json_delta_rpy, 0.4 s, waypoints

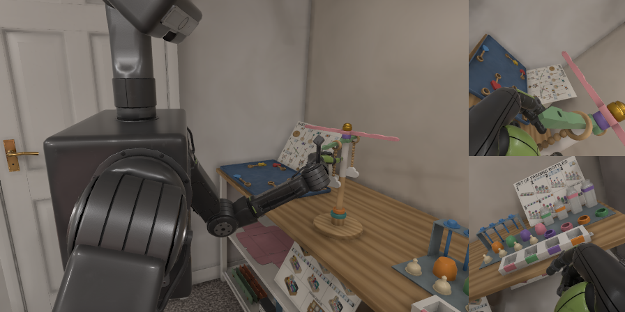R 398 -255 971, 19 85 -49, 98 -19 4, 47, tips 15 4 125, 16 89 126, 6 43 74, -10 40 66, -21 39 60. L 588 439 1097, 92 39 -3, 40 -92 5, 31, tips 15 -24 124, 23 -69 125, 6 -69 125, -10 -40 66, -22 -39 59. Base. Camera 101 -515 1383, 15 95 -27, 99 -15 0

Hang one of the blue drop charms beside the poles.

{"right": {"position": {"x": -8.3, "y": 1.4, "z": 1.4}, "rotation": {"roll": -0.5, "pitch": -0.3, "yaw": 2.5}, "thumb": {"thumb_x": 0.2, "thumb_y": 0.4, "thumb_z": 0.0}, "index": {"index_x": 0.0, "index_y": -0.1, "index_z": 0.0}, "middle": {"middle_x": -0.1, "middle_y": -0.1, "middle_z": 0.1}, "ring": {"ring_x": 0.0, "ring_y": 0.0, "ring_z": -0.9}, "little": {"little_x": 0.2, "little_y": 0.0, "little_z": 0.1}}, "left": {"position": {"x": -6.5, "y": -3.9, "z": 0.9}, "thumb": {"thumb_x": 0.1, "thumb_y": 0.5, "thumb_z": -0.3}, "index": {"index_x": 0.0, "index_y": -0.7, "index_z": 0.2}, "middle": {"middle_x": -0.1, "middle_y": 0.6, "middle_z": 0.1}, "ring": {"ring_x": 0.0, "ring_y": 0.0, "ring_z": 0.2}, "little": {"little_x": 0.2, "little_y": 0.0, "little_z": 0.0}}, "base": {"forward": 0.0, "left": -0.2, "turn_left": 0.0}}
